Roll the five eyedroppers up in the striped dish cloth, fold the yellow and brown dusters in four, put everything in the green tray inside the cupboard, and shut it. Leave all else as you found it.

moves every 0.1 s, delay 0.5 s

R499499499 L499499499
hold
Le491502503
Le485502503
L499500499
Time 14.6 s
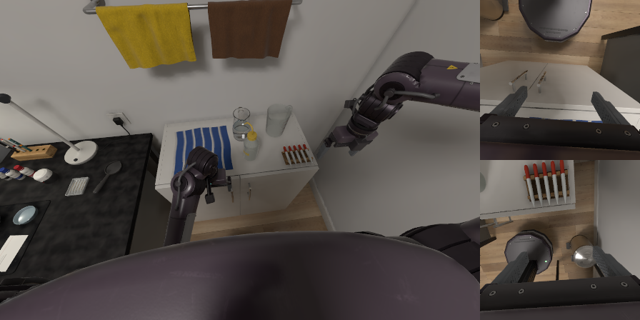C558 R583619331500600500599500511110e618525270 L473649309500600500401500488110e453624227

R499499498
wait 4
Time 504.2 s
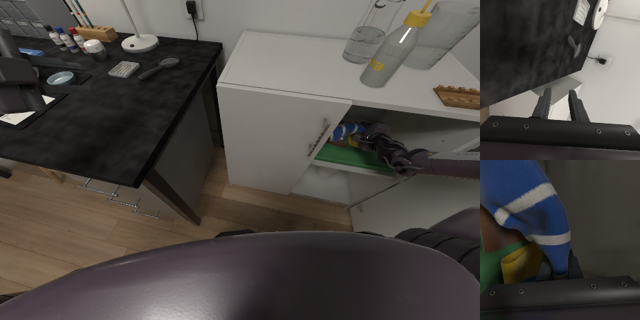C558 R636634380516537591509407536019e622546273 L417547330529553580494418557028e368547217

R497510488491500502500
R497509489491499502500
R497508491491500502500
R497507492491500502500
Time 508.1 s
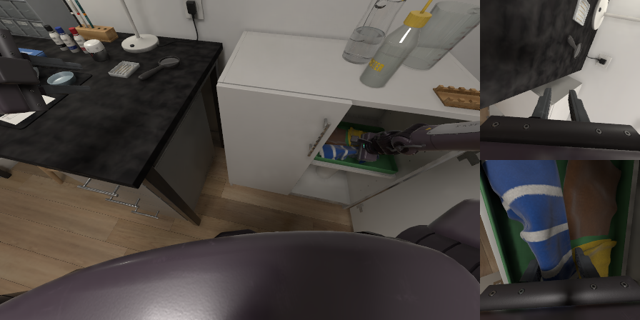C558 R631655362506587548521451585050e616534282 L417547330529553580494418557028e368547217

R497481491507500498500
R496478489509500498500e501484486
R497477488509500498500
R498485492506500498500
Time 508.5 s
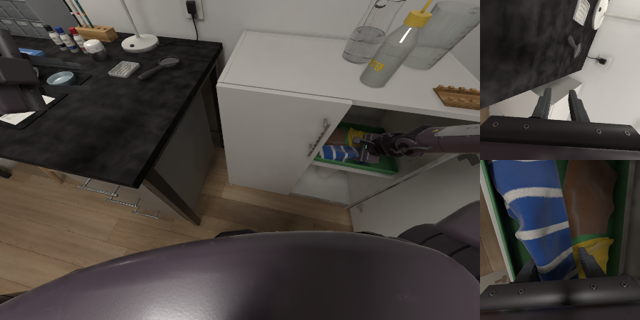C558 R631652359507586551520449584062e617532278 L417547330529553580494418557028e368547217

hold
hold
R500499500
hold
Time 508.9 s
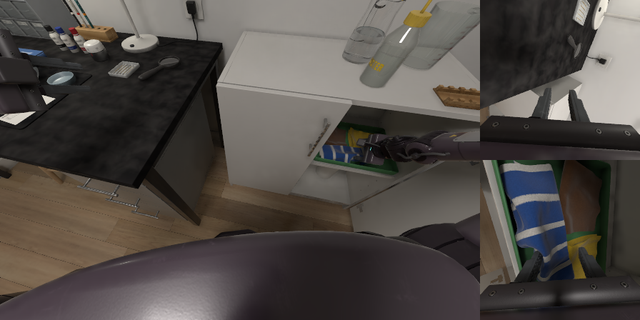C558 R630644355509580560519440578062e619526271 L417547330529553580494418557028e368547217

R500497498501500500497
R498491492502500500500
R496484485504500499500
R494477477506500498500
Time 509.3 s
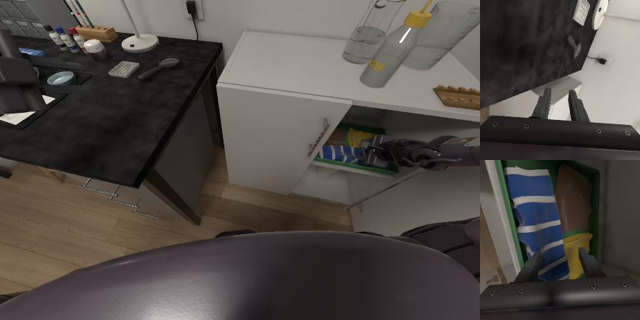C558 R629641354510576564518436574062e619523269 L417547331529553580494418557028e368547217

R493474469507500498497
R492476465507500499500e489476490
R491481462507500499497e490481492
R490485462506500499500e492486493
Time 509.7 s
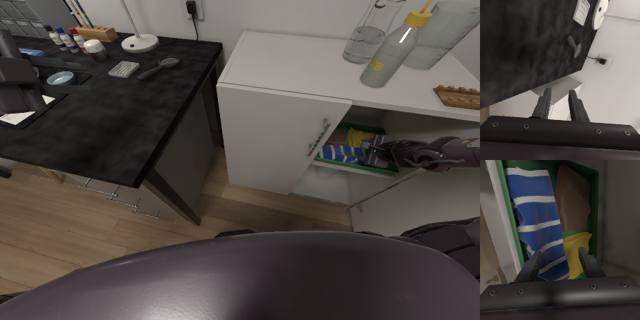C558 R629638351510575565518434573059e617519267 L417547330529553580494418557028e367547217

R490488462504499499497
R492491466503499499500
R493494472503500499497
R495498479503500500500
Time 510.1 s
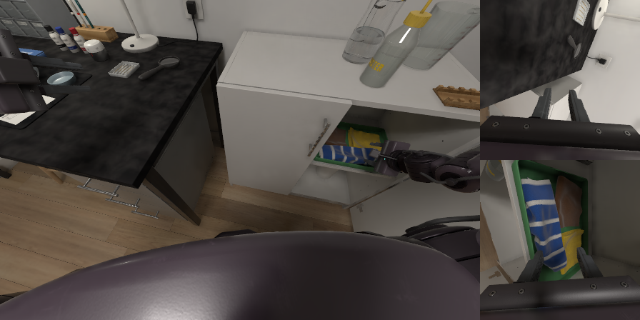C558 R626629340512569572517428567056e614510263 L417547331529553580494418557028e368547217

R496499485502500500497
R498499492
R499500497500500500497
R500500500
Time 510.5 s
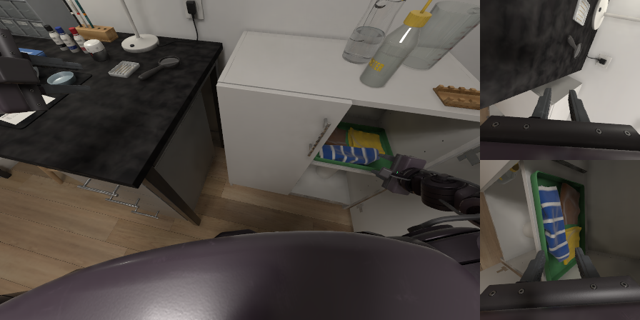C558 R622623322513563576515423561047e611504260 L417547331529553580494418557028e368547218

R500500500500500500497
hold
R500499499500500500497
hold
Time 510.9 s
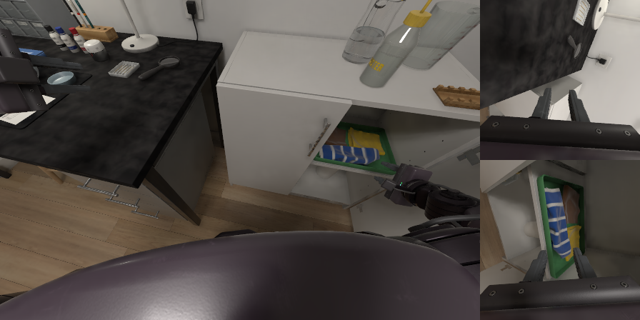C558 R620622317514561578515421560044e612505259 L417547331529553580494418557028e368547218

R500499499500500500497
R500498500 L500498499
R500495500e500496503 L500494499e500495500
R499491499e501492503 L500490499e500490500
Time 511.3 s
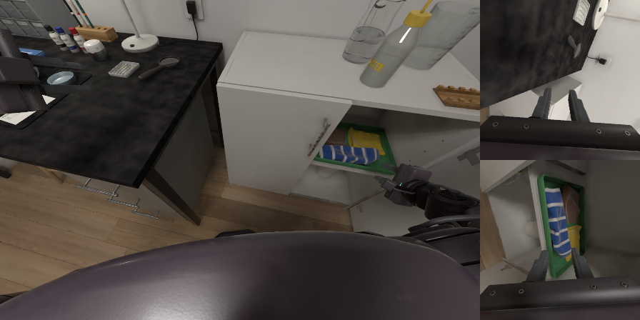C558 R620623317514561578515421560038e612505259 L417547331529553580494418557028e368547218

R500487499e501489501 L500488499e500487500
R500484499e501486500 L500485499e500484500
R500481499500500500497e501482500 L500481499e500481500
R500478499e500480500 L500478499e500479501
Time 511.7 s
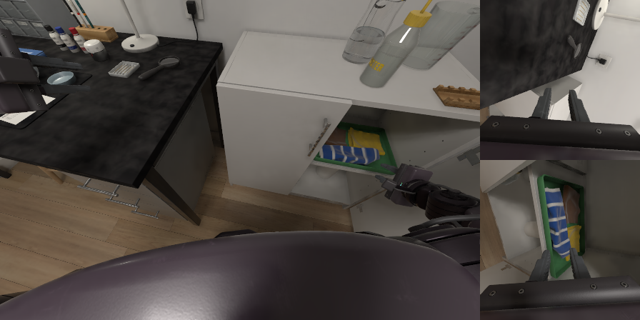C558 R620622317514562578515421560032e611505259 L417547331529553580494418557028e368547218

R500475500e498477500 L500475499e500478502
R500473500e496474500 L500473499e499478505
R500474499e497476500 L500475499e499479504
R500478499e500479500 L500478499e500479501
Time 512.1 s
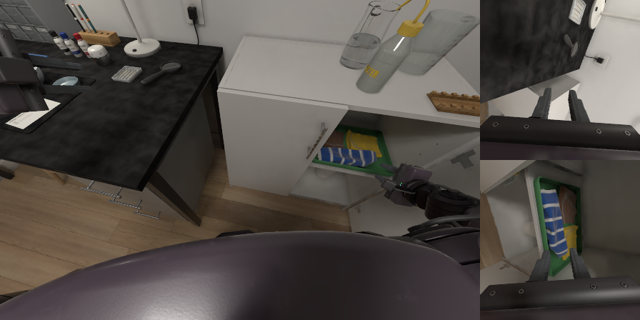C558 R620622317514561578515421560032e611505260 L417547331529553580494418557028e368547218

R500479500e501480500 L500478499e500479500
R500478500e501480500 L500478499e500478500
R500478499e501479500 L500479499e500478500
R500477499e500478500 L500477499e500478501
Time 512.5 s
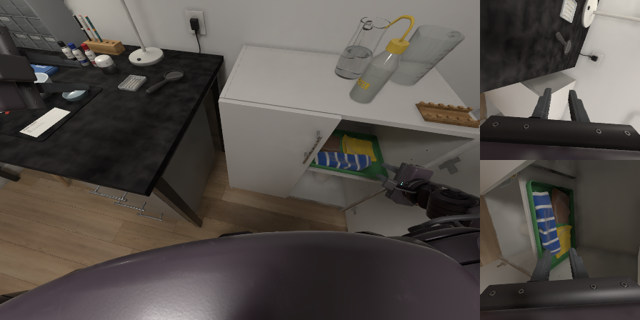C558 R620621317514562578515421560029e610504260 L417546331529553580494418557028e367547219

R500476499e499478500 L500476499e500478501
R500478499e500480500 L500479499e500478500
R500479499e500480500 L499479499e500479500
R500479499e500480500 L500479499e500480501
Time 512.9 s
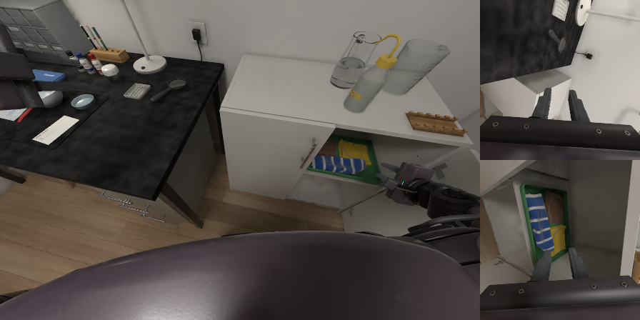C558 R620621317514562578515421560029e610504260 L417546331529553580494418557028e367547219

R500480499e501481500 L500480499e500480501
R500479499e501480500 L500479499e500479501
R500479499e501480501 L500478499e500479500
R500478499e500479501 L500478499e500478500
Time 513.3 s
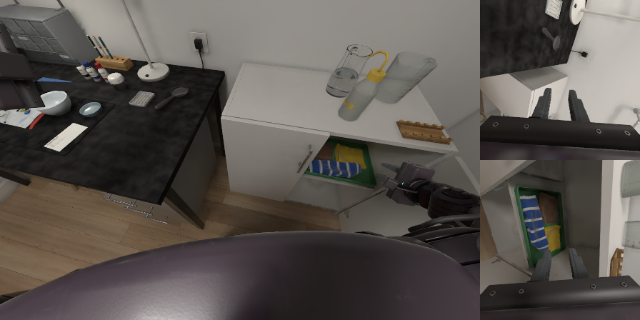C558 R620621317514562578515421560029e610502259 L417546331529553580494418557028e367546219

R500477500e499479500 L500478499e500479501
R500478500e500480500 L500478498e500480501
R500478499e501480500 L500478498e500479501
R500478499e501479500 L500478499e500478500
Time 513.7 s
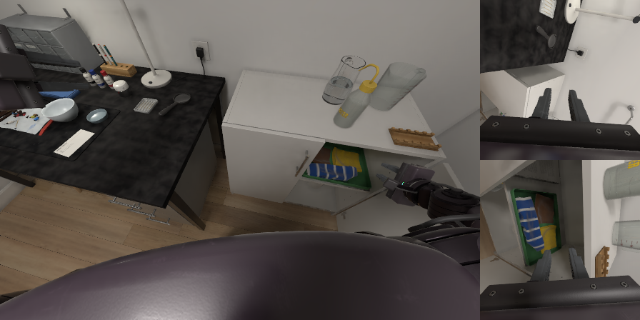C558 R620621317514562578515421560029e610502259 L417546331529553580494418557028e367546219

R500478499e501479500 L500478499e500477500
R500477499e500478500 L500477499e500478501
R500477499e500479500 L500477499e500478501
R500477499e500479500 L499477499e500478501
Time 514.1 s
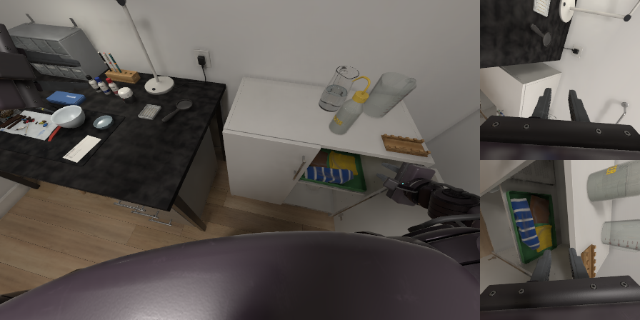C558 R620621317514562578515421560029e610503259 L417546331529553580494418557028e367547219

R500477499e500479500 L499478499e500478501
R500478499e500479500 L500478499e500478500
R499479499e501481500 L500479499e500479500
R500478499e500480500 L500478498e500479501
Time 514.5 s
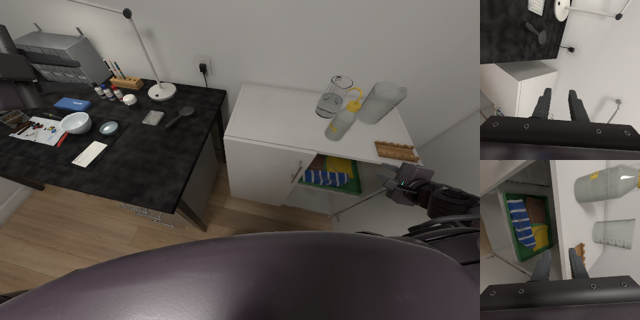C558 R620621317514562578515421560029e610504259 L417546331529553580494418557028e367547219

R500478499e500479500 L500477498e500479501
R500478499e500480501 L500479499e500479501
R500480499e502482501 L500480499e500478499
R500484499e505485501 L500484499e501478496
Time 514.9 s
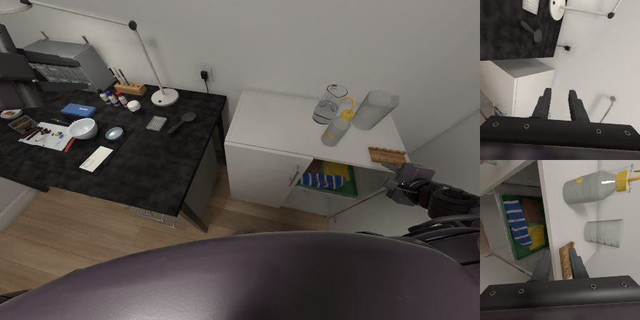C558 R621621317514562578515421560029e610504259 L417546331529553580494418557028e367547219

R500487499e504488500 L500487499e501483497
R500490499e501492500 L500490498e500489500
R500494499e500495500 L500493498e500495501
hold
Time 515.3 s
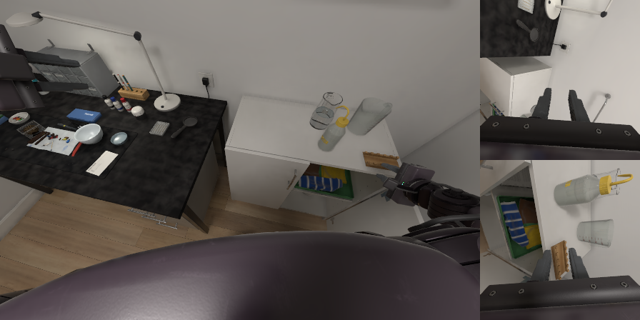C558 R620621317514562578515421560029e610504259 L417546331529553580494418557028e367547219

R499498499
L500499499
hold
hold
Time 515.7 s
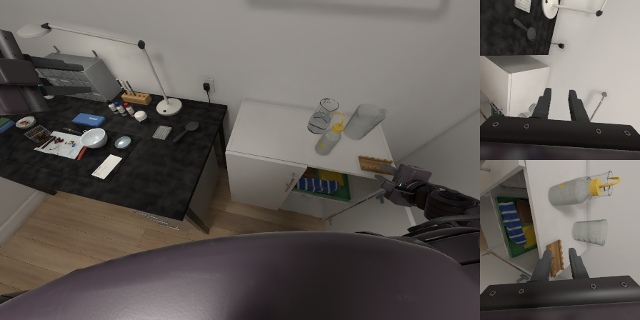C558 R620623317514562578515421560029e612506260 L417548331529553580494418557028e368547217

R501500488497500500500
R503501474493500501497
R505502461490500502500
R507503452487501502500
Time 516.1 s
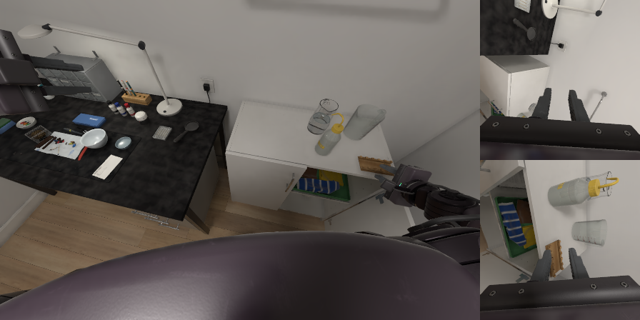C558 R620623317514562578515421560029e612505259 L417548331529553580494418557028e368547217

R510505447484501502500e482486513
R512507445482501502497e483490516
R514509447481501502500e488495515
R517510449481501503497e492499514
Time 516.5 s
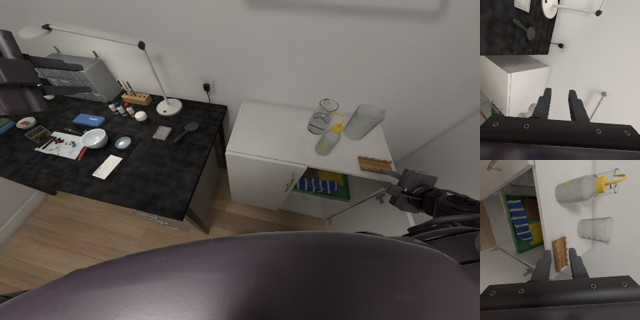C558 R621623310513567573516426565029e610503260 L417548331529553580494418557028e367547217

R520510452481501503500e496503515
R521510456482501502497e498506515
R524511462482501502500
R525511467481501503497
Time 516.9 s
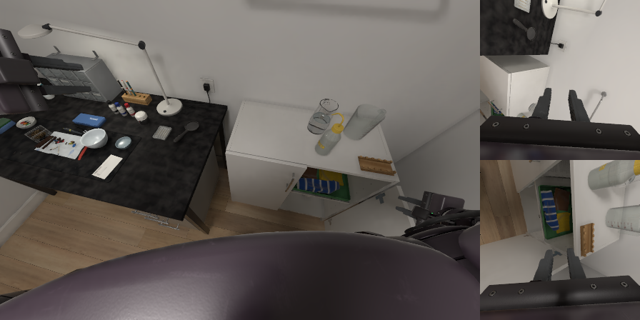C558 R626626287512583554519445581023e603498264 L417548331529553580494418557028e368547218

R527511473481501503500
R530512477483501502497
R537513483489500504500
R543515487496500507497
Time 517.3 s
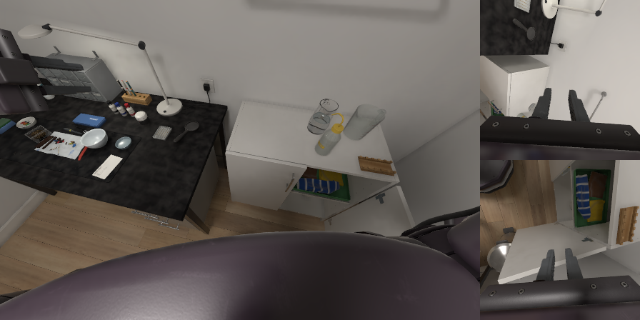C558 R635631266509595528522470593017e601499271 L417548331529553580494418557028e368547218

R547517489500500508500e533534481
R546520491501500508497
R538528493501500508500
R526536497502500507500
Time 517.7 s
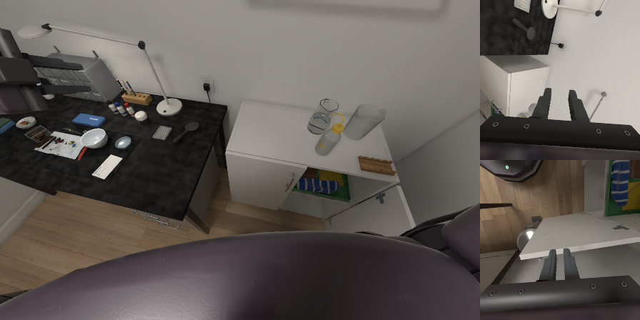C558 R647636255504600503524497597011e604505275 L417547331529553580494418557028e368547218

R512540499
R502540500501500500500
R498535500
R496529500
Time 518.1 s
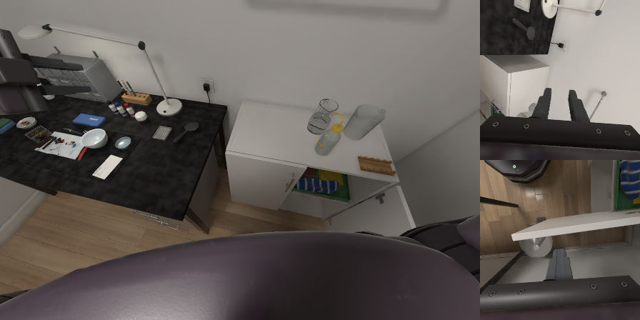C558 R667645251491600501524501597000e617520268 L417547331529553580494418557028e367547218

R496521500
R497514500
R499506500
R499501499
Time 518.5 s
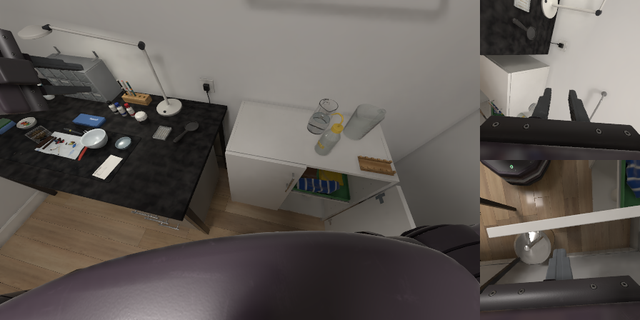C558 R671663251485599503524501597000e625537258 L417548331529553580494418557028e367547218

hold
hold
R493499500
R486499501
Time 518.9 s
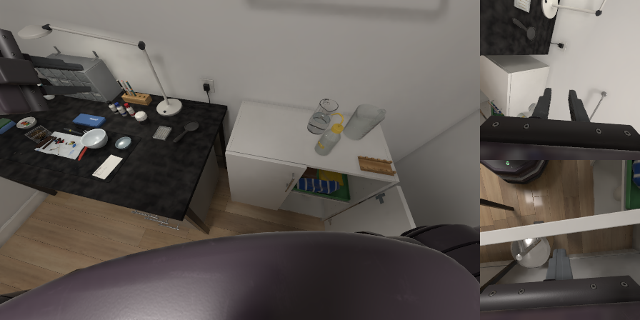C558 R670672251486599503524501597000e627544255 L417548331529553580494418557028e367547218

R482499503
R479499503501500501500
R474499504502500502500
R469499505503500503500
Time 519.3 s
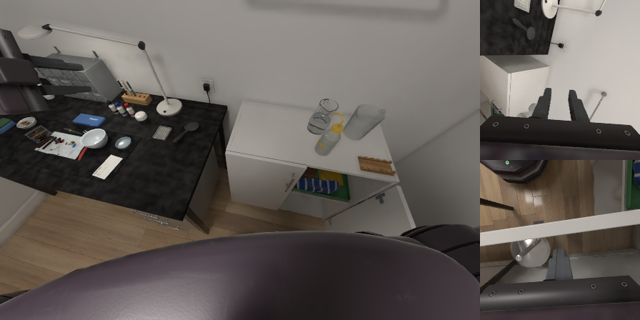C558 R670672251486599503524500597000e627545255 L417548331529553580494418557028e367547218

R468499507503500502500
R469499509503500502500
R469499511504500502500
R470499512504500502500
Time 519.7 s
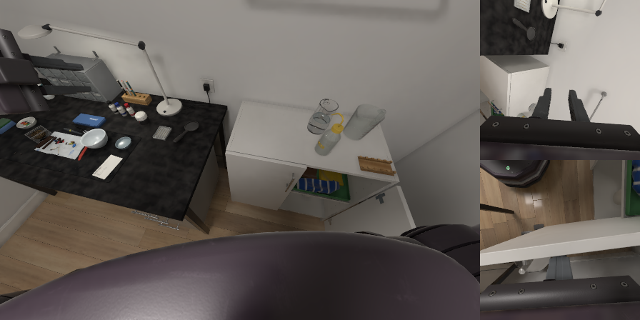C558 R662672253486599504524500597000e626541257 L417548331529553580494418557028e367547218

R471499514504501501500
R472499516504501501500
R472499517505500501500
R473499518505500500500
